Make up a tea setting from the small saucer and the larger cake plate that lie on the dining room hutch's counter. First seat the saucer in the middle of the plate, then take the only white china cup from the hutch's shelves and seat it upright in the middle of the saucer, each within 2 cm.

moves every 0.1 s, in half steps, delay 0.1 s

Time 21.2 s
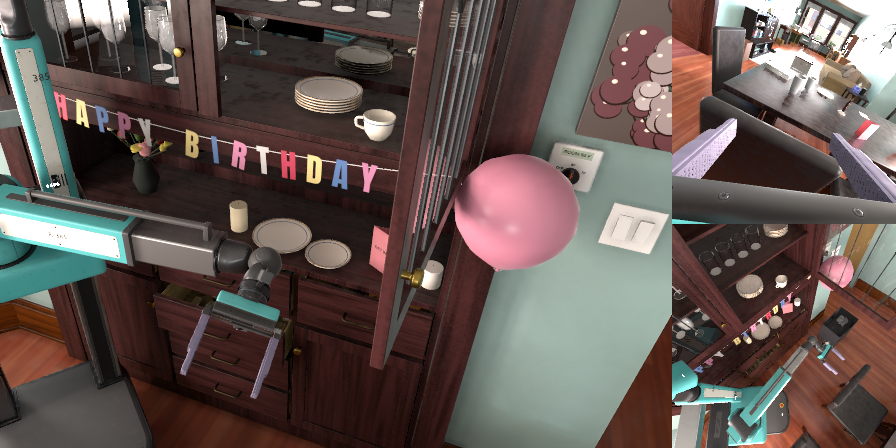C535 R465712413479532408404473512128e455689483

hold
R505504514502496496500
R510510533501490492500
R518516559503482486500
R528522582507476481488
R533526594511472479500
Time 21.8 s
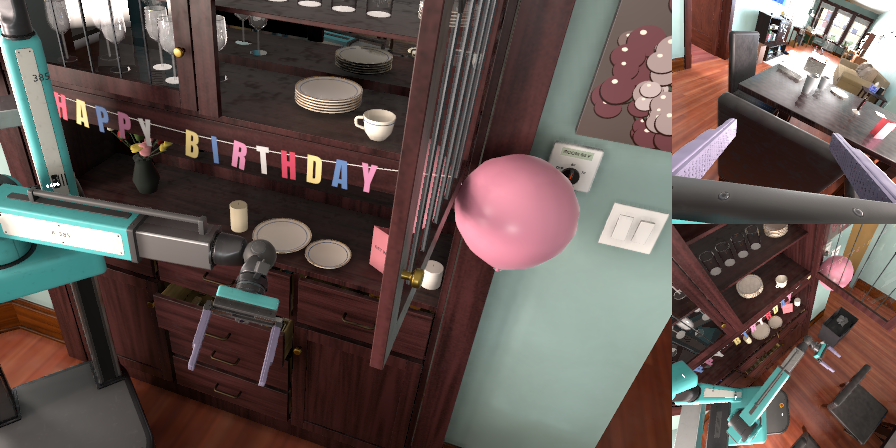C535 R468715422491535407402481503118e451690489

R533528598510470477488
R533530600512470477500
R535528600514470477487
R535528600517472479500
R535528600517472479488
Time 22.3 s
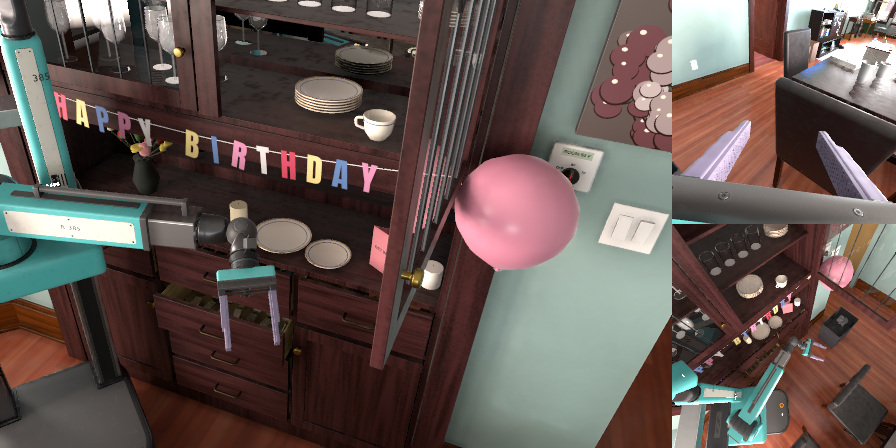C535 R477722449524543413403503475091e437691509

R535528600519472481500
R533528600521472483488
R531526598523472482500
R529526598523472482488
R527526600525474484500
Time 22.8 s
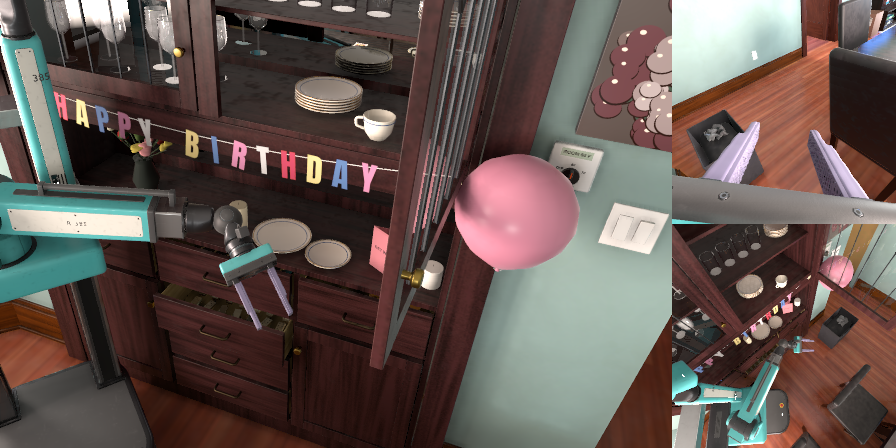C535 R486729475552550431415526454057e426693521

R525526599527474486488
R523526599527474488500
R521526597527474488495
R519526599529474490500
R515526599532476494500
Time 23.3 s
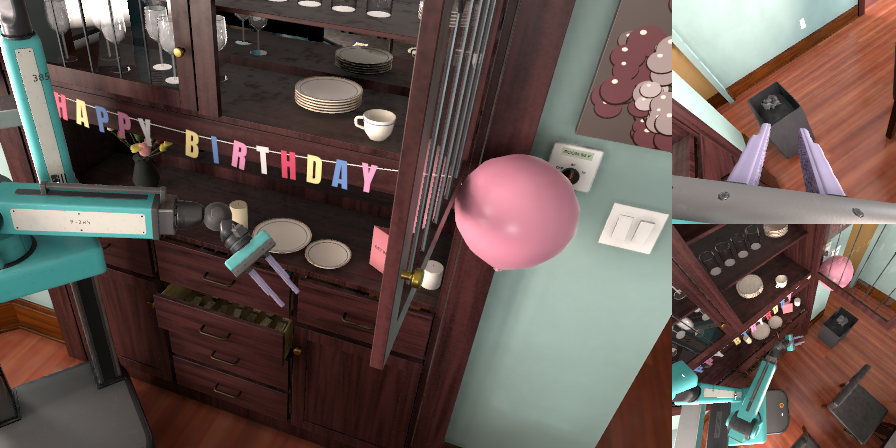C535 R493737502572556459431548445038e418695527

R513526599532476496500
R511526599532476498500
R509526600532476498500
R507528600532476500500
R505528602532476502500
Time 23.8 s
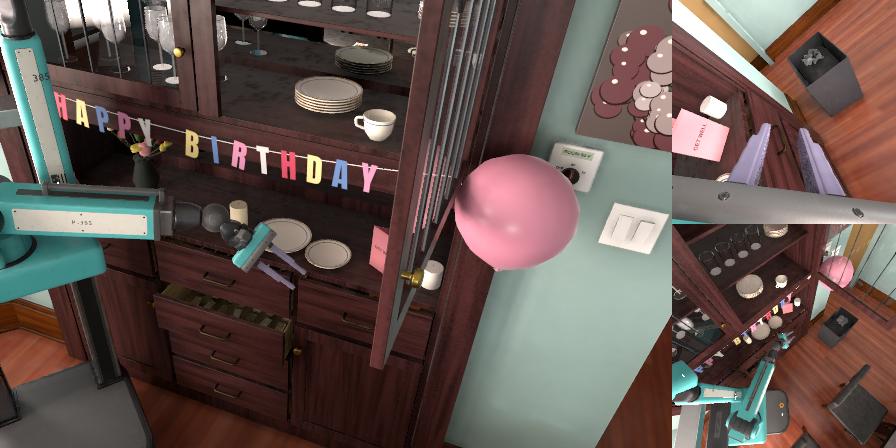C535 R496744529580560492445566449038e416698530

R503526602532476504500
R499526602532478506500
R497526602533478508500
R495526601531478508500
R493524597531478508500
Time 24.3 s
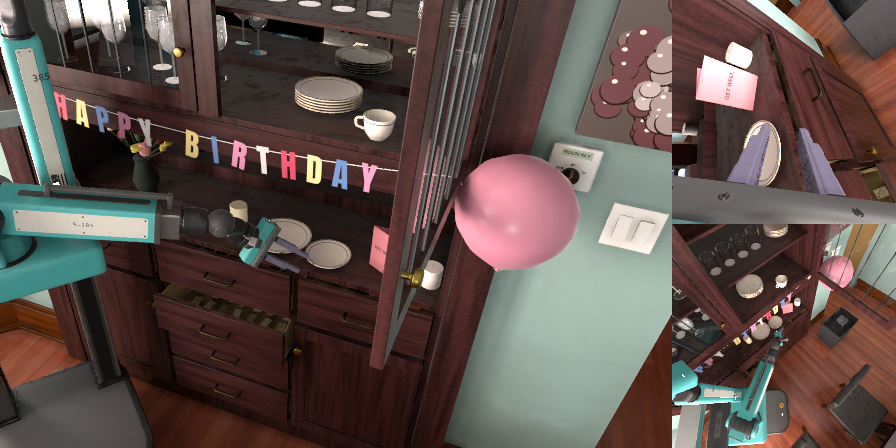C535 R496750556576560525451578460038e419704534

R492520581527482508500
R492514561521486507500
R495510536512490503500
R497504514
hold
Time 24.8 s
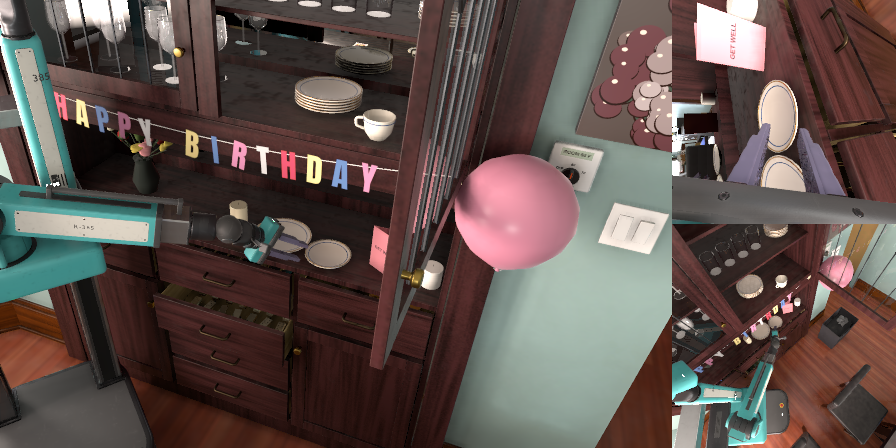C535 R495755573569557545452582469038e423710536

R500500500
hold
R504512504
R511526511500502500500
R517536517
R521538521
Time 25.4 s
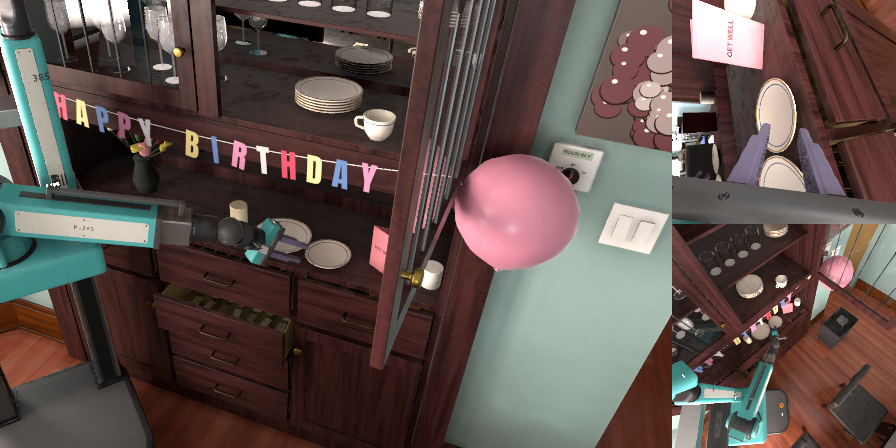C535 R496757574569557545452582469038e424712537

R523532520
R523524520500502500500
R523514518
R521510515
R523510514
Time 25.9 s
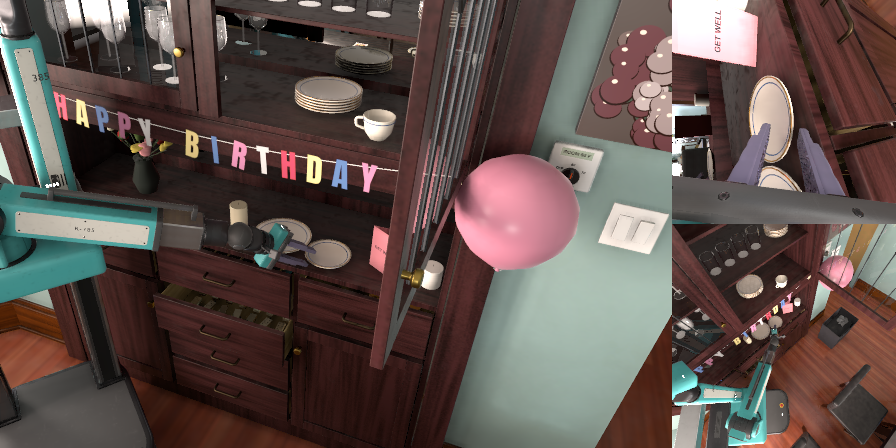C535 R502764579569557544452582469038e430718542

R523510514
R519510513
hold
hold
R510506505
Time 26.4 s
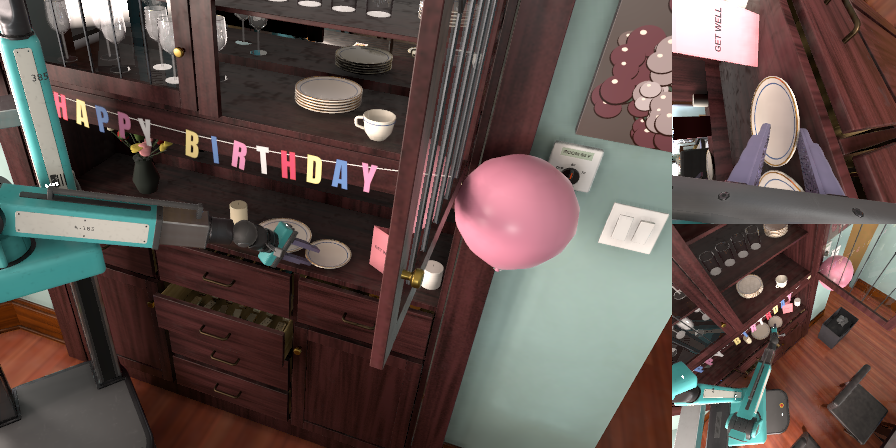C535 R504764580569558544451582469038e433718544

R508502503502500498462
hold
hold
hold
R500498500500500500500
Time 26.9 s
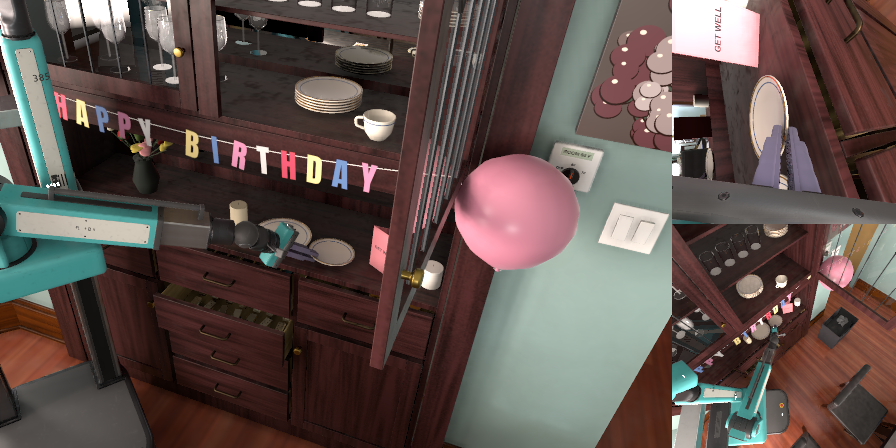C535 R505765581569557544452582469005e433718544

hold
R500500498
R500480498500500500500
R498458498
R500446500502500496500
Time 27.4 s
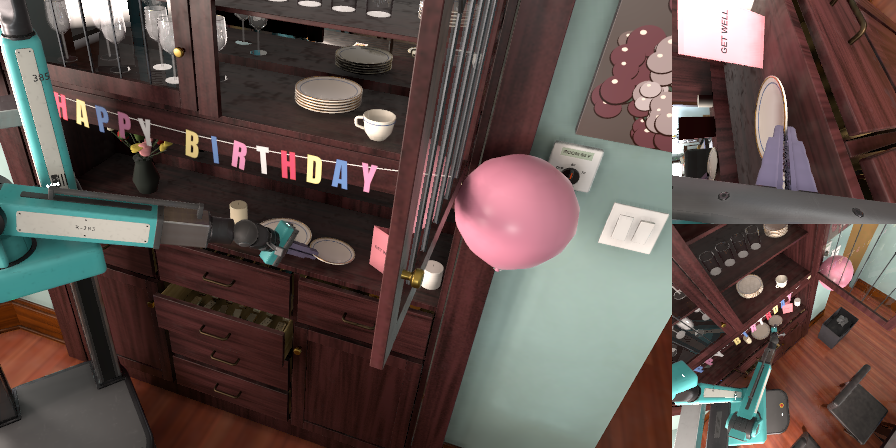C535 R505761581570557544452582470004e433717544

R502446502505500492500
R500464500
hold
hold
hold
R482498507502494498500
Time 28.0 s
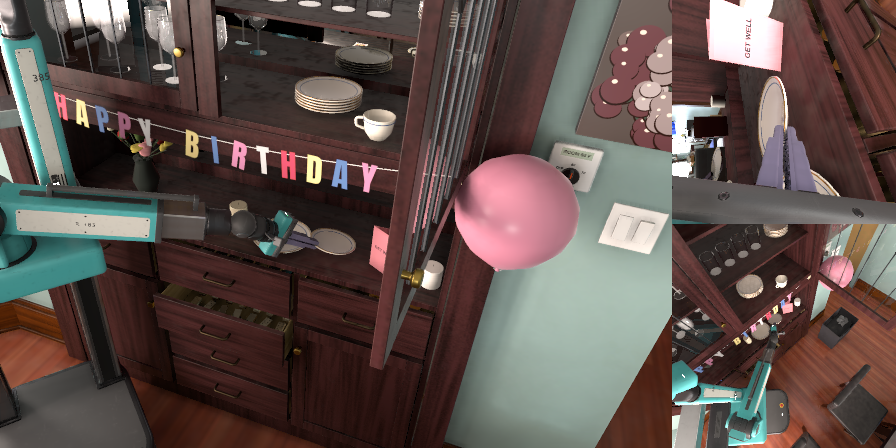C535 R505753581571554545455584471004e431711543

R459498517502486498500
R436498527502478498500
R418500536500472500500
R408506538500470500500
R405510541502468498500
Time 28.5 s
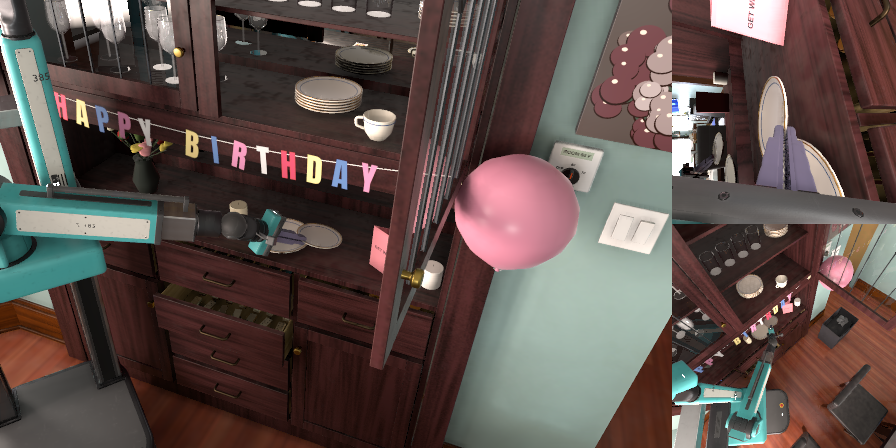C535 R493753586564553555460585466004e424711542

R412514536502470498500
R428518529502474500500
R447520522502480500500
R465516514502486500500
R480508507
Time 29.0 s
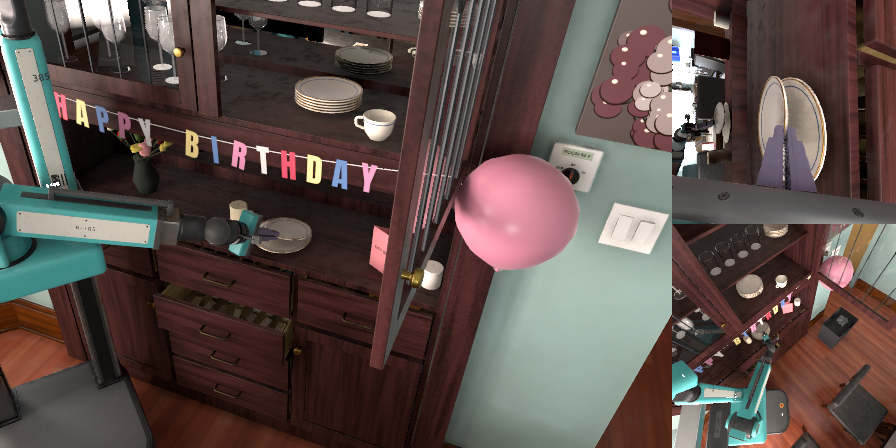C535 R472757595550551570471586458004e414715540

R494502502500498500500
hold
hold
R498510498
R494518496
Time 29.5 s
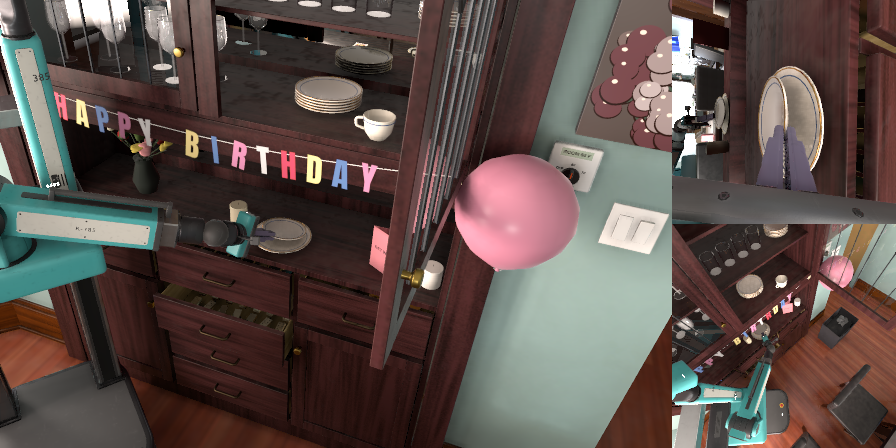C535 R470758596547552571472586457004e413715540

R496520496
R498516498500500500516
R500512500
hold
hold
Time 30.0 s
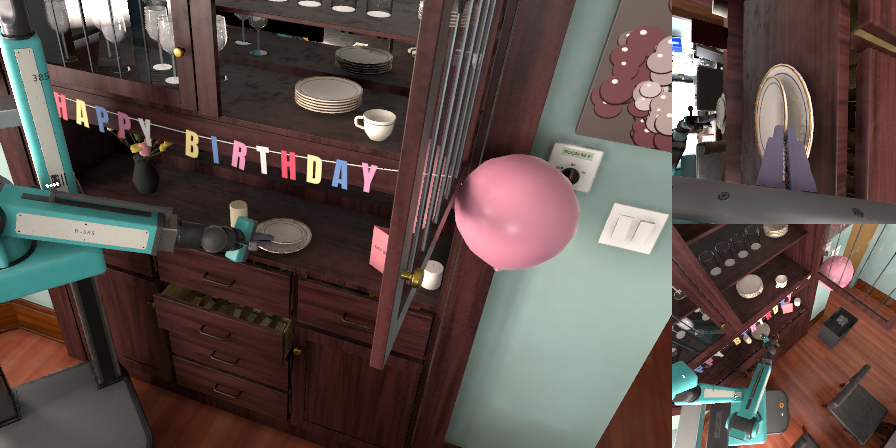C535 R469762596548550572473586458004e412719539

R500500500
hold
hold
hold
R500500502487500509500
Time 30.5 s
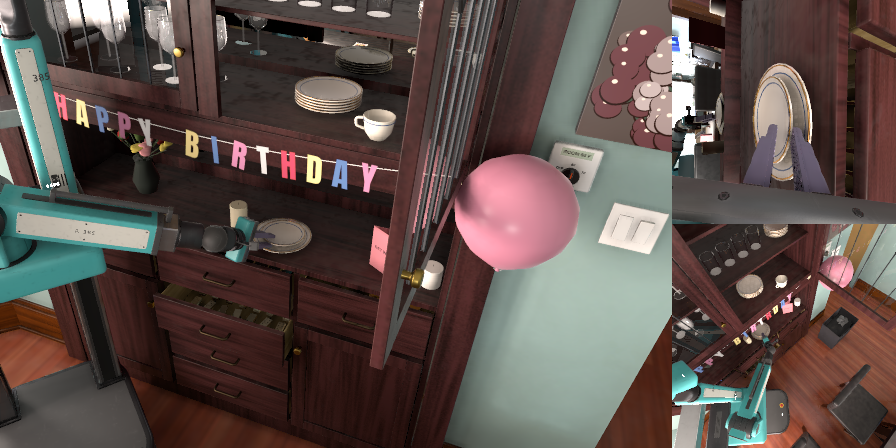C535 R469762596547551572472586457020e413719540

R500502502473500518500
R500502498467500522500
R495500490469500520500
R490494475481502511500
R485490461492502503500
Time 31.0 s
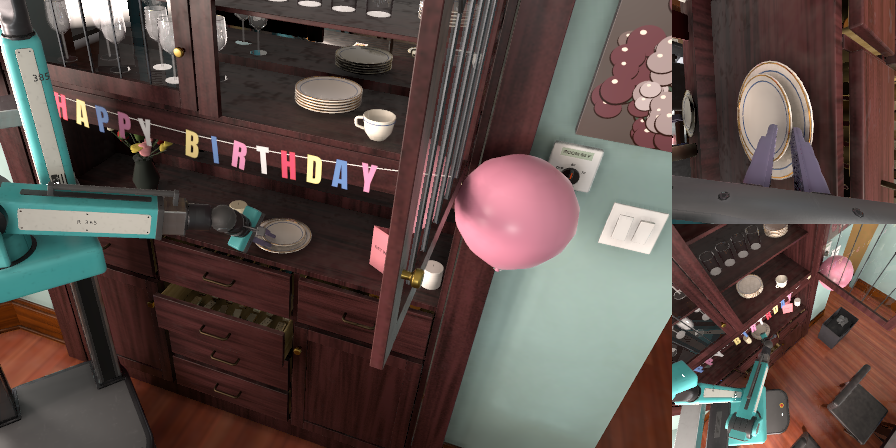C535 R469763596538571559461570441020e418708547

R499484454495504492500
R519482453495508484500
R541478453490512477500
R559474454488514471500
R567468455486514469500
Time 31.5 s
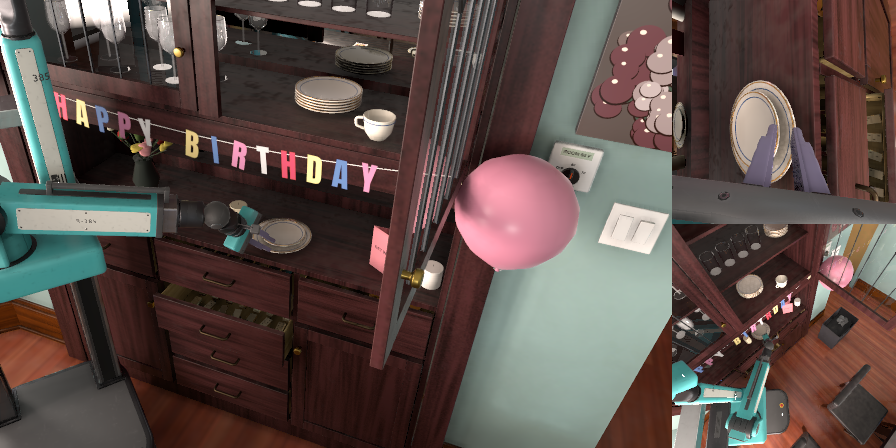C535 R471758584548572551463569438020e414704542

R567464457486514469500
R567456459486514467500
R565452459486514467500
R561448458486514467500
R559444456486514467509
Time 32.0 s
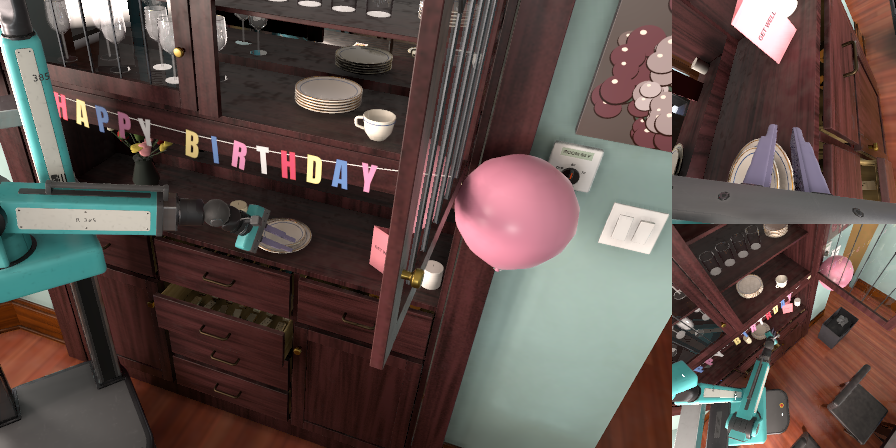C535 R489748572573560534475569432020e414703542

R555440454486512467500
R553438452486510467520
R545438451488508467500
R539440451488508469510
R533446454488506473500
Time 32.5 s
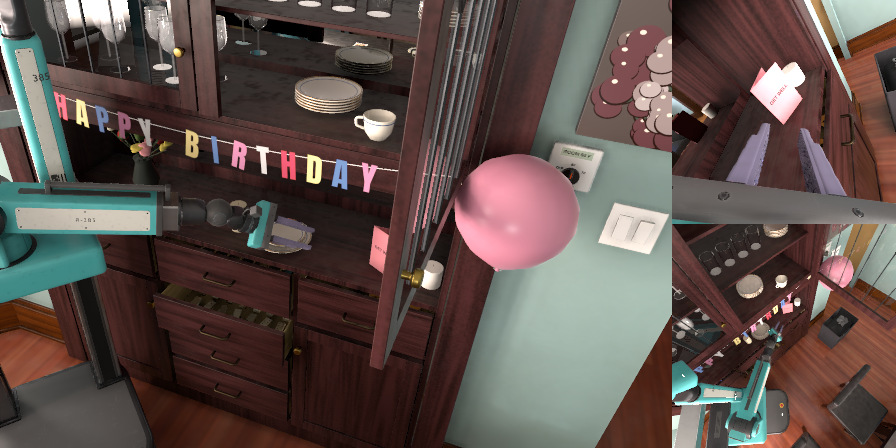C535 R503732560590539520489565425040e416702540

R527452458488504477500
R523454458491504481500
R523450454490502479511
R524434444486498475500
R524432446484496475500
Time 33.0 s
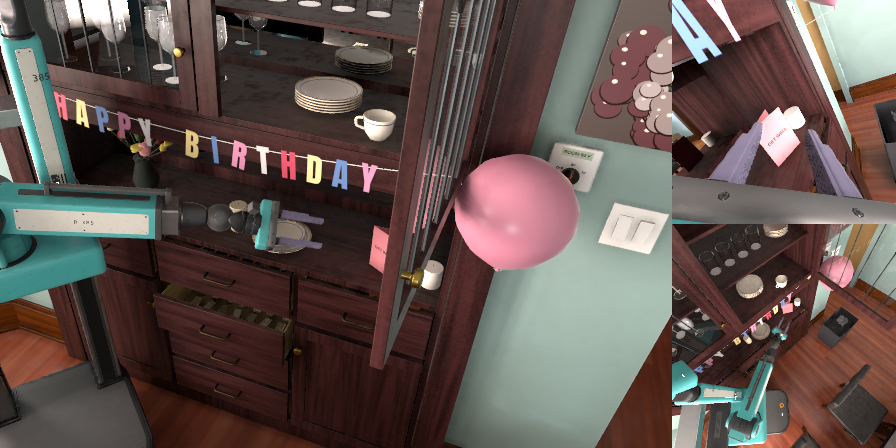C535 R510719549597520514499559419061e418701534

R516456465
R505482486
R502494494500500498500
hold
R500498498
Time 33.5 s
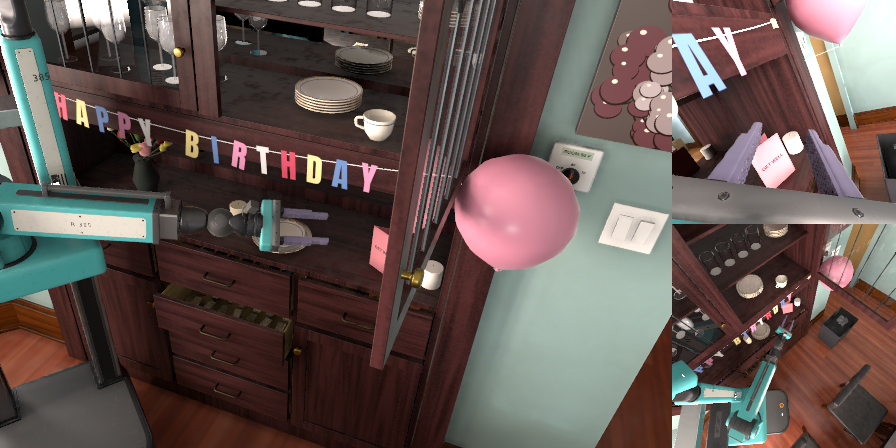C535 R513710542598510515507552415061e420700528

hold
hold
hold
hold
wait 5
R502492496498498498511
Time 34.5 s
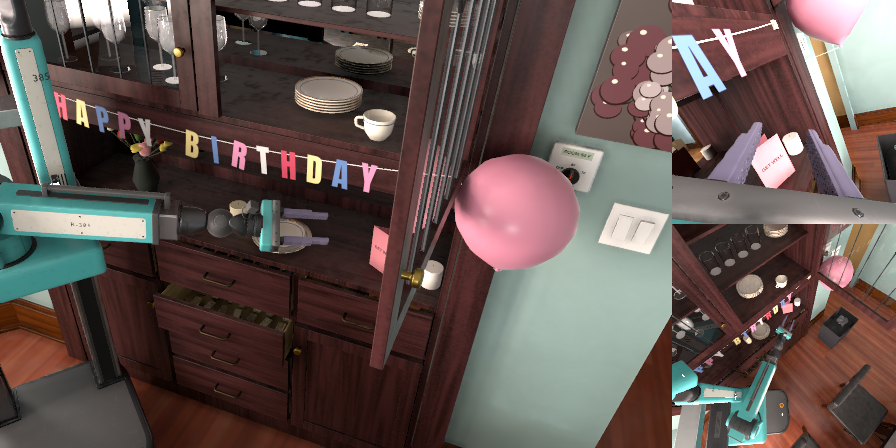C535 R513709541598510515507552415061e420700528

R505476488496496496500
R507466483494492494500e506484476
R507462481492490497500
R509458479492490495500
R508446475490488495510
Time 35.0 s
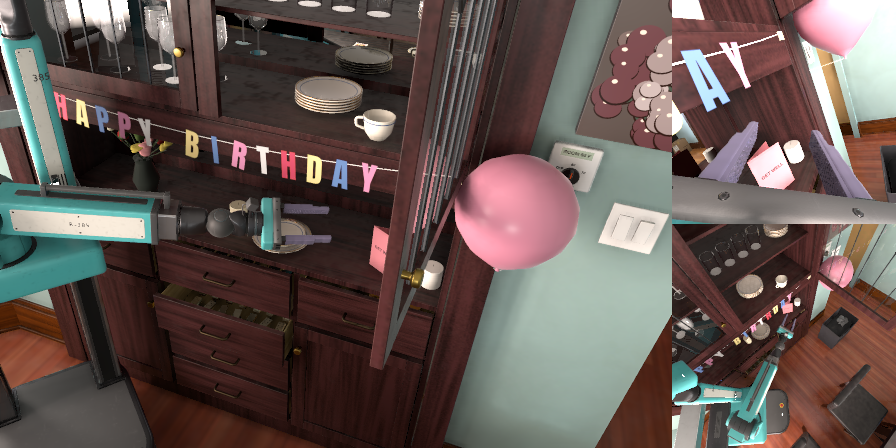C535 R514703539598506518512549414072e420697525

R506436477488486495500
R505432482488486495500
R503426486488484495511
R501414488486480499500
R497404488480478503510
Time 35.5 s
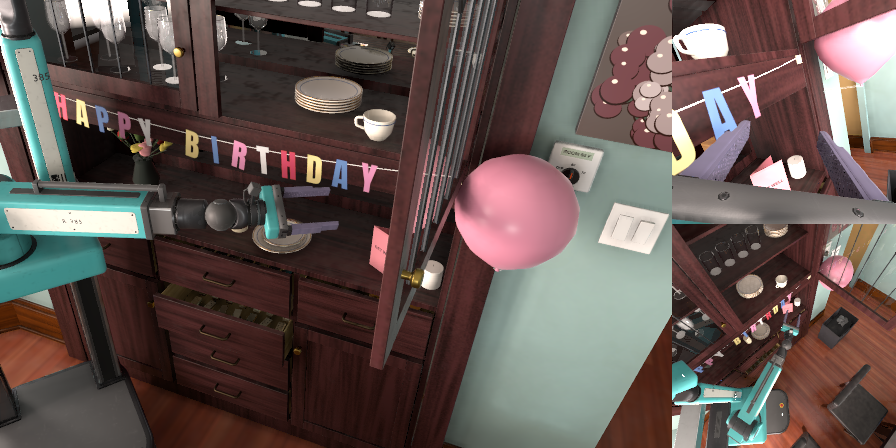C535 R516685534595505530526538411093e423685514

R496400494476478508500
R496404504475480510509
R501412512473482512500
R504422522473482514500
R508430534471482516500
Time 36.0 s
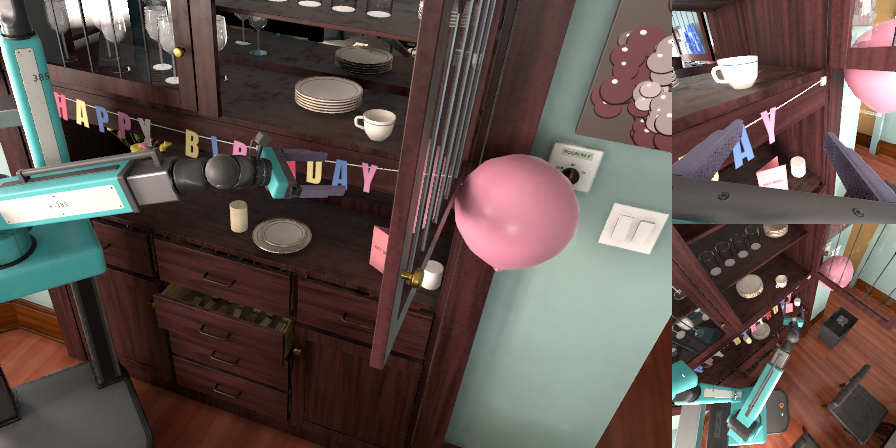C535 R515660534587523544540521411112e429655505

R511434545471482516500
R514436555471482516500
R518440561473484516500
R523444567475486516500
R527454564479488511500
